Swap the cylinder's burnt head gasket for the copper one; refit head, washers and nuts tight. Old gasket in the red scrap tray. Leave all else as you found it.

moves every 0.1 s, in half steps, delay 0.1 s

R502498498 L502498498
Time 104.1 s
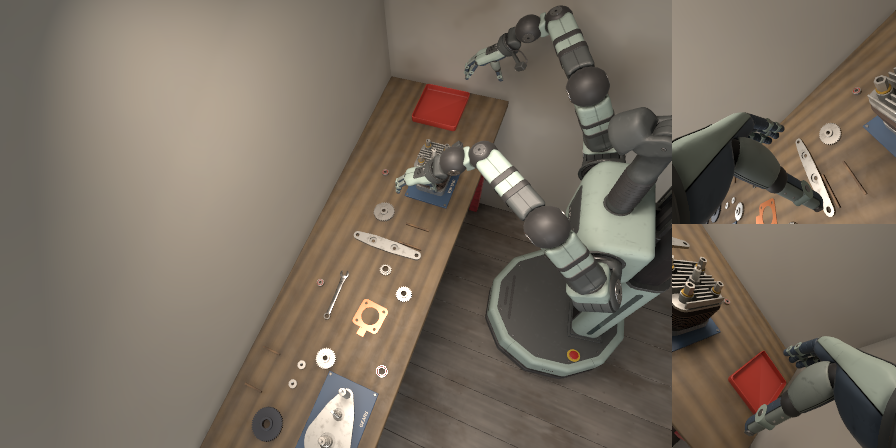C561 R564777508499600500404499529081t513490603i518589604m503590605r489590602e610728443 L507787419500600499596500472081t513510603i518411604m503411605r489410602e572735357

R502494498 L502496498
R502486498e498488500 L502486496e498490502
R502474496e496476500 L502474496e498476500
R502464496e496464500 L502462496e498466500
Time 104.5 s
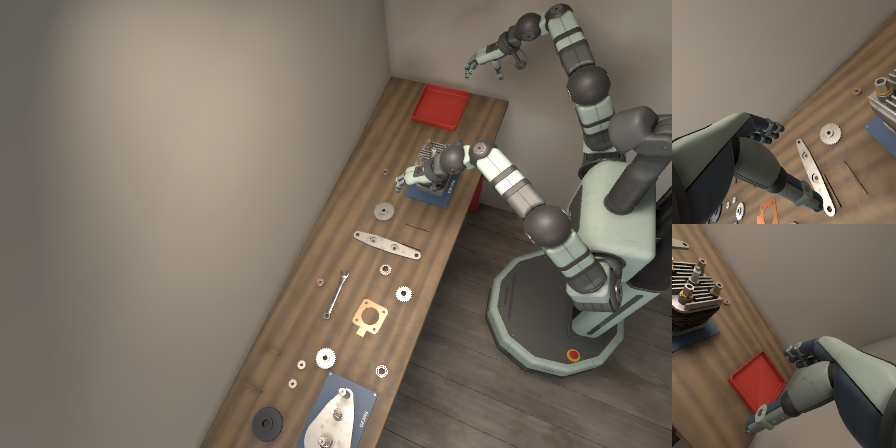C561 R564775508499600500404499529081t513490603i518589604m503590605r489590602e611727443 L507785419500600499596500472081t513510603i518411604m503411605r489410602e572734357

R502454496e500460502 L502454496e498462502
R502448498e502458504 L502448498e500460504
R502450498e502458504 L502450498e500460506
R502454498e500460502 L502456498e500460504
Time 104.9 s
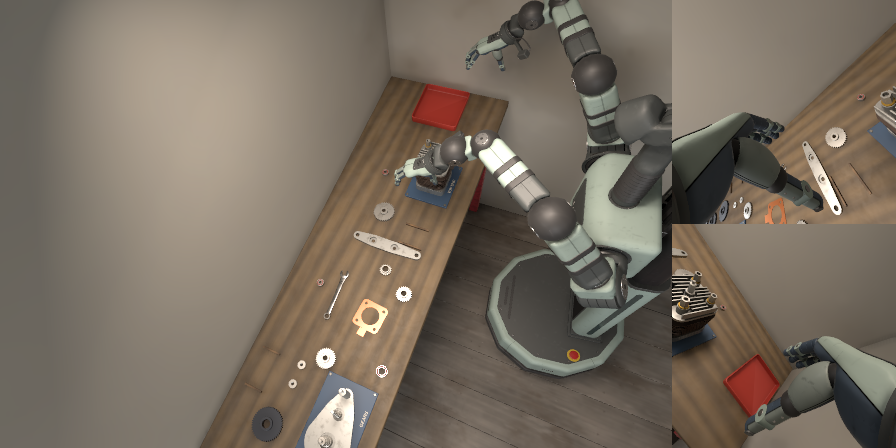C561 R564765508499600500404499529081t513490603i518589604m503590605r489590602e611719443 L507775419500600499596500472081t513510603i518411604m503411605r489410602e573725357

R502460498e496460502 L502462498e498462502
R502460498e496460502 L502462498e496462502
R502458498e498460500 L502458498e496460502
R502456498e498458500 L502456496e498460502
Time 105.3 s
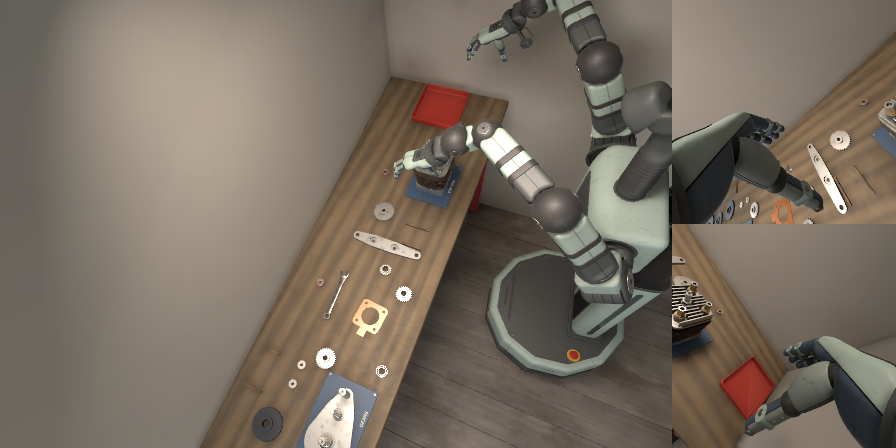C561 R564756508499600500404499529081t513490603i518589604m503590605r489590602e611710443 L507766419500600499596500472081t513510603i518411604m503411605r489410602e573716357

R502456496e498460500 L502456496e498460502
R502458496e498460502 L502458496e498460502
R502458498e496460502 L502460498e498460502
R502458498e496460502 L502460498e496460502
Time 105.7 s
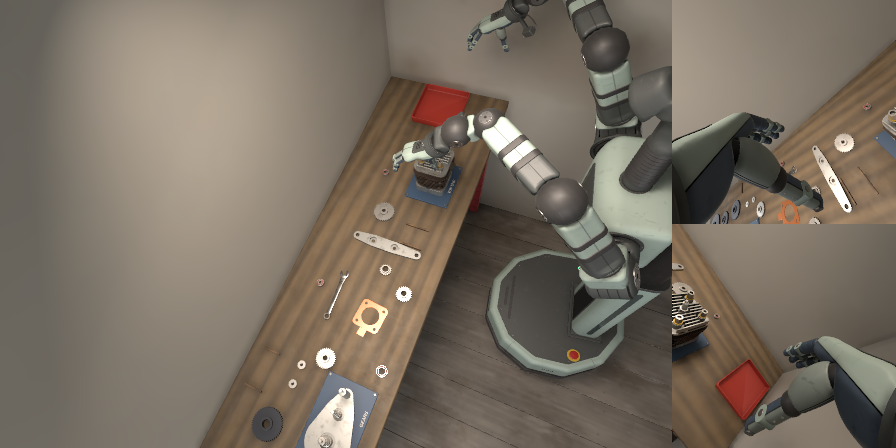C561 R564747508499600500404499529081t513490603i518589604m503590605r489590602e611700443 L507757419500600499596500472081t513510603i518411604m503411605r489410602e573707357

R502456498e498458502 L502456498e496460502
R502456496e498458500 L502454496e498460502
R502456496e498460500 L502458496e498460502
R502464496e494462500 L502466496e496462500
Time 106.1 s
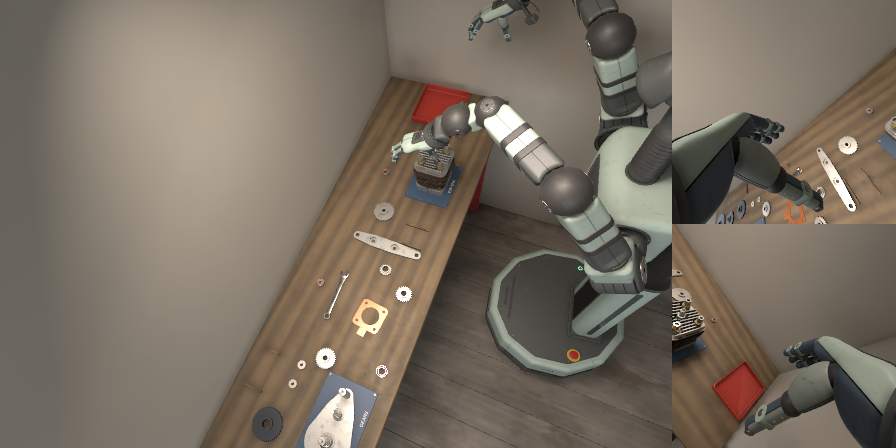C561 R564738508499600500404499529081t513490603i518589604m503590605r489590602e611691443 L507748419500600499596500472081t513510603i518411604m503411605r489410602e573698357

R502476498e492468500 L502476498e492468500
R502488498 L502488498
hold
hold
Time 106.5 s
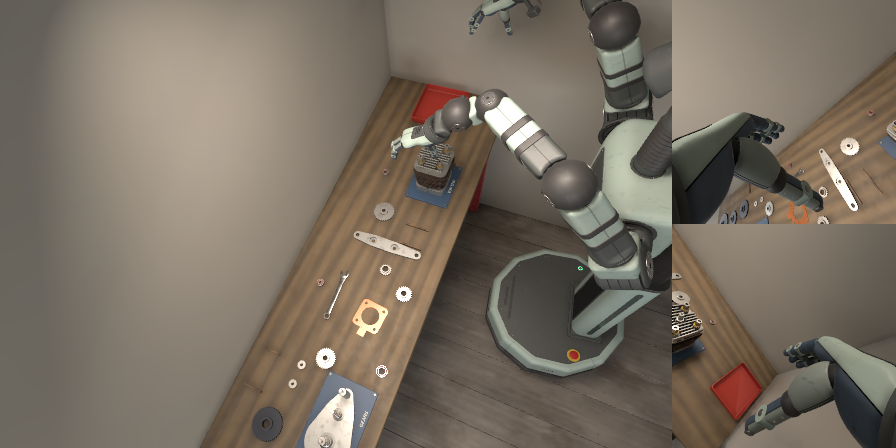C561 R564734508499600500404499529081t513490603i518589604m503590605r489590602e610685443 L507744419500600499596500472081t513510603i518411604m503411605r489410602e572691357

hold
hold
Rt500501500i500499500m500499500r500499500 L505504486500504500500
Rt500504501i500496501m500496500r500496500 L505514472500506500500
Rt500507501i500493501m500492500r500492500 L508528452502512500500
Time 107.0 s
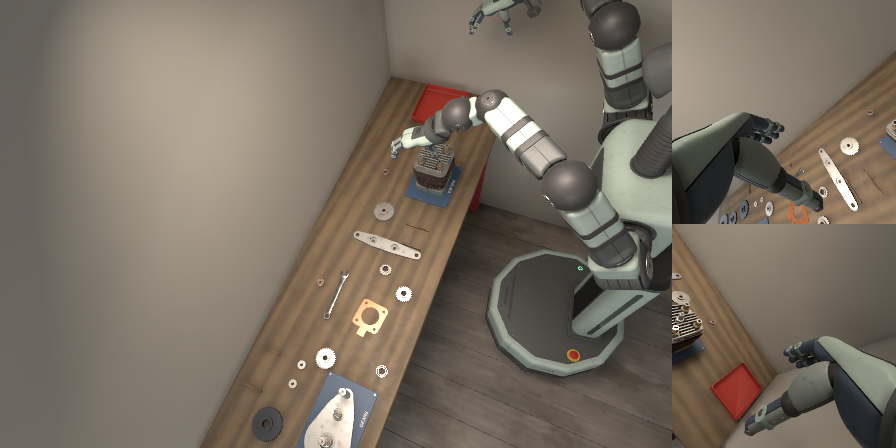C561 R564733508499600500404499529081t513490603i518589604m503589605r489590602e610685443 L507744419500600499596500471081t513510603i518411604m503411605r489410602e572691355

Rt500510501i500491501m500490500r500490500 L511538435502518500500
Rt500511500i500490500m500489500r500490500 L515546423500520500500
Rt500511500i500490500m500489500r500490500 L514550417500522500500
Rt500511500i500489500m500489500r500489500 L516552417500522500500
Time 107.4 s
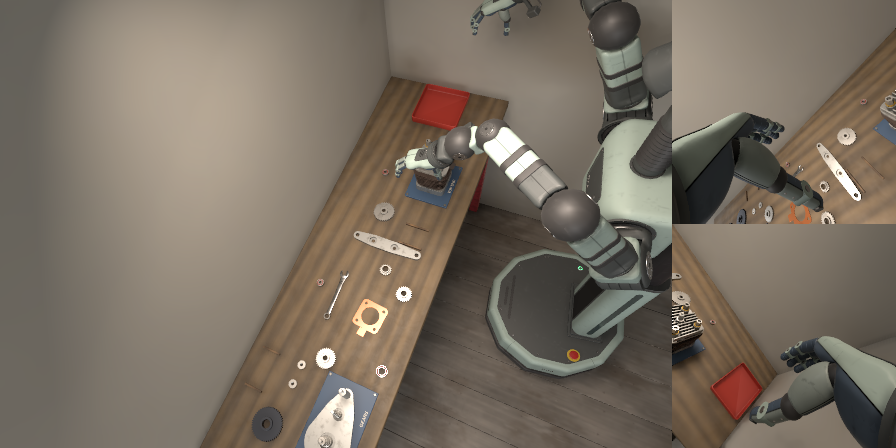C561 R564733508499600500404499529065t513501605i518578606m503579605r490579602e610685443 L509752406500600499592500460081t513510603i518411604m503411605r489410602e569691339

Rt500511500i500489500m500489500r500489500 L516552417500522500500
Rt500511500i500489500m500489500r500489500 L514552417500522500500
Rt500511500i500489500m500489500r500489500 L514552417500522500500
Rt500508500i500495500m500495500r500495500 L514552417500522500500
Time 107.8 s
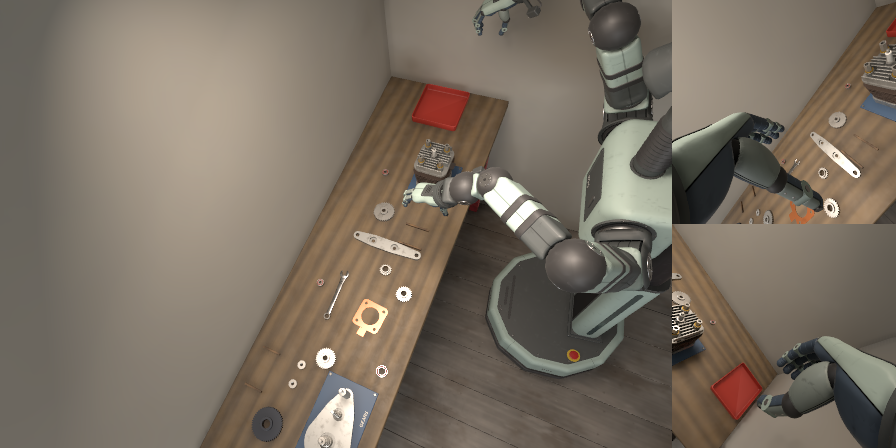C561 R564733508499600500404499529038t513514605i518564606m503565605r490565602e610685443 L512764388500600499584500445081t513510603i518411604m503411605r489410602e568696317

Rt500503500i500496500m500495500r500495500 L516552417502522500500
Rm500499500 L515548421500522500500
Rt501507498i500493498m500496499 L513542431500520500500
Rt500501500i500499500m500499500 L510532452500514500500e506544450
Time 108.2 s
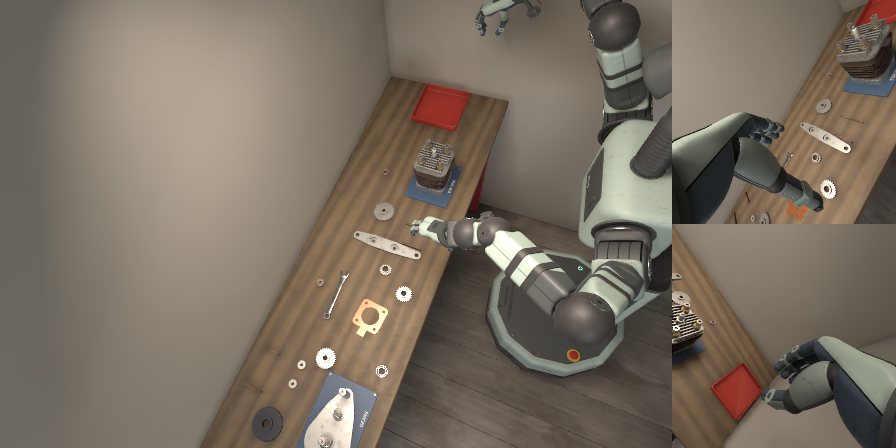C561 R564733507499600500404499529025t513520605i518558606m503558605r490558602e610685443 L515775371500600500573500432081t513510603i518411604m503411605r489410602e570706298

Rt500504499i500498499m500499499 L509520470500508500500
Rt499498501i500502501m500501501 L505510486498504500500
hold
hold
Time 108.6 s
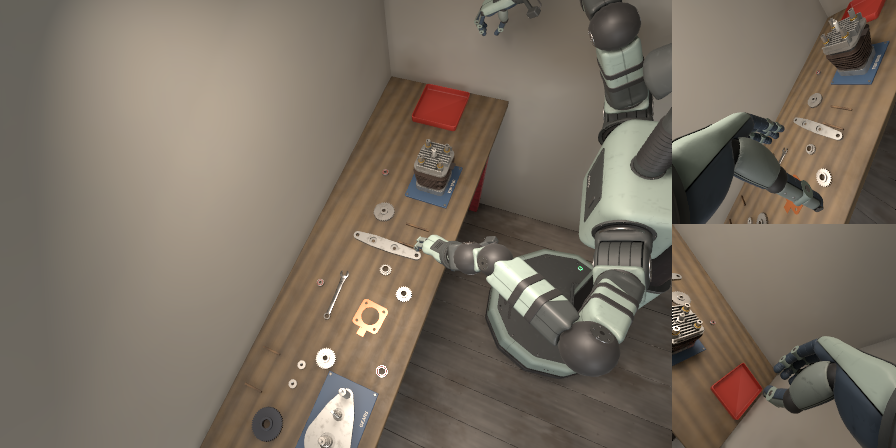C561 R564733507499600500404499529021t513523604i518556605m503557605r490557602e610684443 L516781363500600500568500426081t513510603i518411604m503411605r489410602e571713290

L502498500500500500500
L502498500
hold
hold
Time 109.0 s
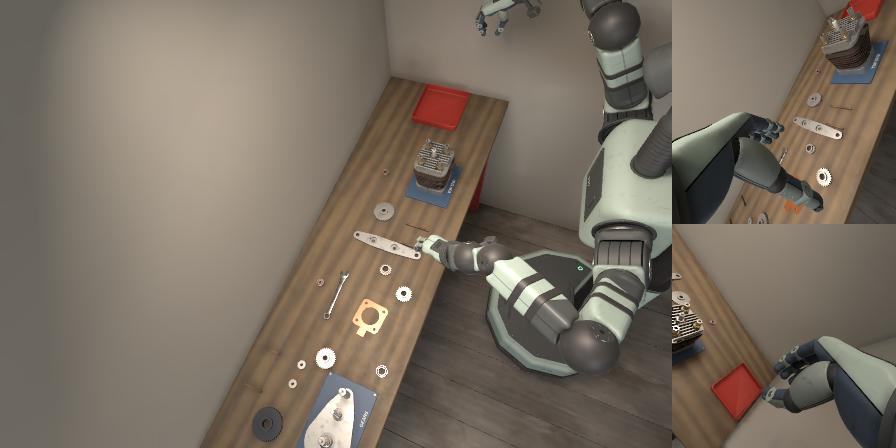C561 R564733507499600500404499529023t512522605i518556606m503557606r490557602e610684443 L516781363500600500568500426081t513510603i518411604m503411605r489410602e571713290

R504498500 L504496500
hold
hold
hold
hold
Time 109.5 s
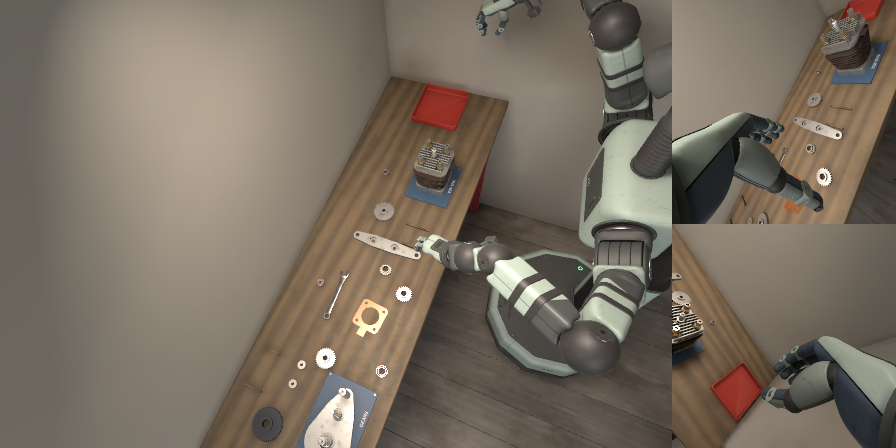C561 R564733507499600500404499529023t512522605i518556606m503557606r490557602e610684443 L516780363500600500568500426081t513510603i518411604m503411605r489410602e571713290

hold
R500504502
R494514502498498500500
R486526501498494498500e497504514
R478536501498492496500e499502516
R472546499496492496500e495504520
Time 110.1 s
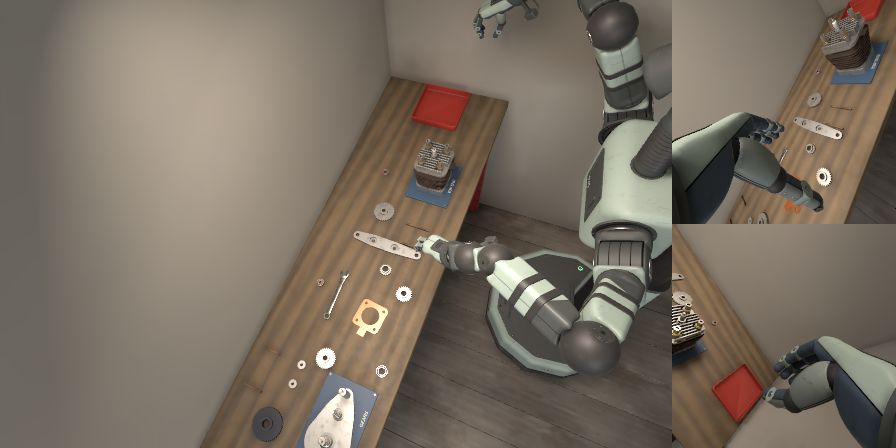C561 R562737507501600499403501526023t512522605i518556606m503557606r490557602e610685445 L516780363500600500568500426081t513510603i518411604m503411605r489410602e571713290

R468556493496490496500e491506524
R461564488494488496500e489508528
R457570482494486494500e489508530
R457578474494484494500e489510532
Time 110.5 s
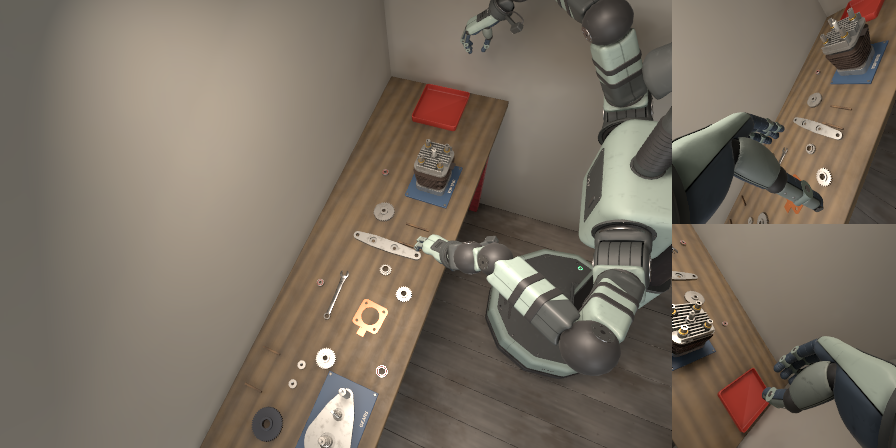C561 R553750506504600495402505518023t512522605i518556606m503557606r490557602e608686451 L516780363500600500568500426081t513510603i518411604m503411605r489410602e572713290

R456580464494482496500e490512534
R456580454494480496500e490514536
R457580444496478494500e490514536 L504498500
R461576432496476496500e490516536
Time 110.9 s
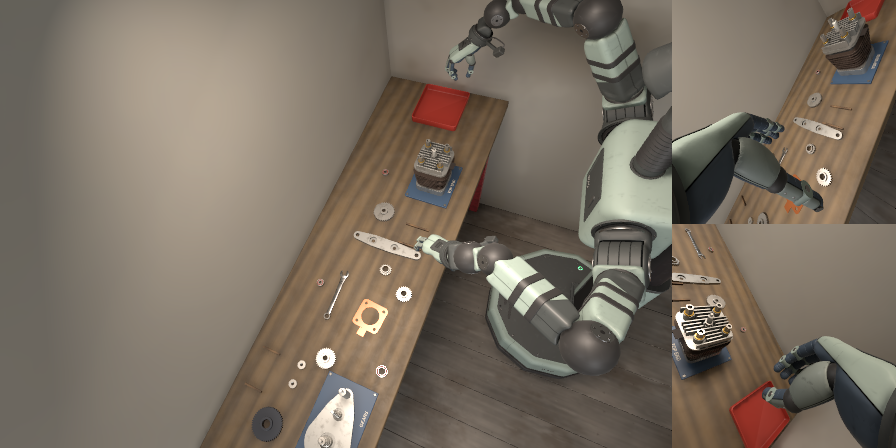C561 R544765499508599492401509506023t512522605i518556606m503557606r490557602e607688457 L516780363500600500568500426081t513510603i518411604m503411605r489410602e572713290

R465568423496476498500e492516536
R468558417496474498500e492518538
R472548411496474498500e492518538
R478536409498472500500e494520536
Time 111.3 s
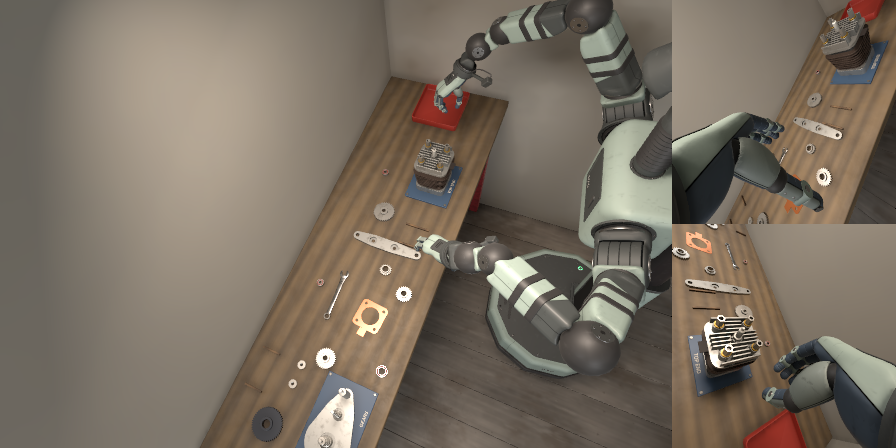C561 R536781483513599491402512487023t512522605i518556606m503557606r490557602e605691464 L516780363500600500568500426081t513510603i518411604m503411605r489410602e572713290

R482524409498472502500e496520536
R486512411498474504500e497518534
R492500414500474506500e499518532
R497490422500474508500e501518530
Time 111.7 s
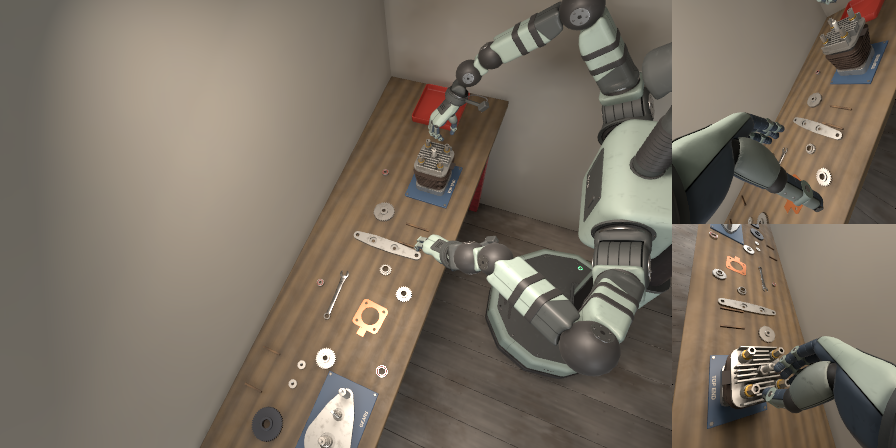C561 R531787463514599492406511468023t512522605i518556606m503557606r490557602e604695472 L516780363500600500568500426081t513510603i518411604m503411605r489410602e572713290

R499482430502476508500e501516528
R501478440502480510500e501516526
R504474448502482510500e503516524
R504472456502482510500e501514522
